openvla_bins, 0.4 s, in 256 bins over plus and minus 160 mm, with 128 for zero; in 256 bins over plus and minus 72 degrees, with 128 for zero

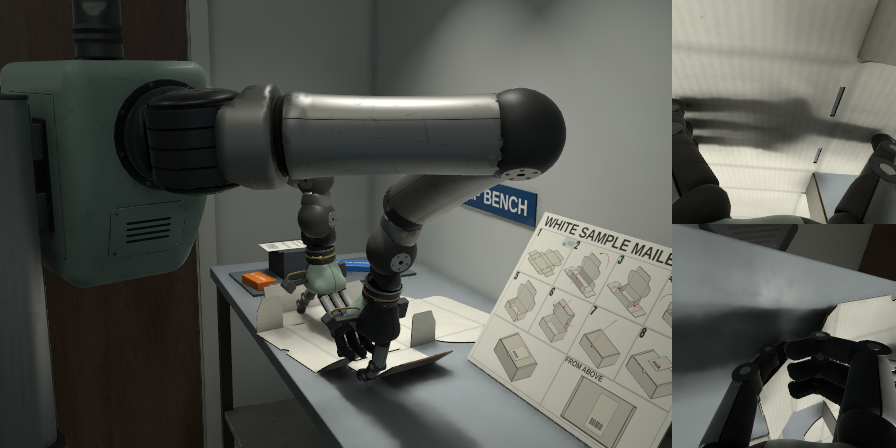R 44 242 1169, -17 87 46, -52 -47 71, 0, tips 0 0 145, 23 11 108, 0 12 109, -23 11 108. L -17 214 1446, 8 97 24, -55 -16 82, 126, tips 0 103 125, 23 -102 128, 0 -102 129, -23 -103 129. Base. Camera 1391, 0 -98 -21

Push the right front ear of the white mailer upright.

121 125 138 128 128 128 1 128 128 128 128 128 128 128 128 128 128 128 128 128 128 128 128 128 128 255 128 128 128 128 128 128 128 127 128 128 128 128 128 128 128
